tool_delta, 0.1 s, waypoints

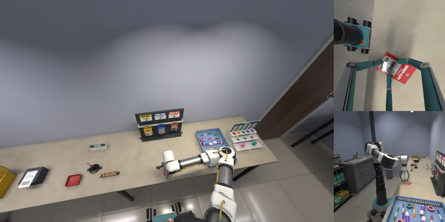R 8 1084 331, -1 100 0, 19 0 98, 50, tips 0 -30 199, 29 16 199, -28 15 199. Base. Camera 1100, 0 72 69, 100 0 0

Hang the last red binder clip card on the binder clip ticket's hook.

R501502487499500499485t500506499i488494498m512496497 B500500500
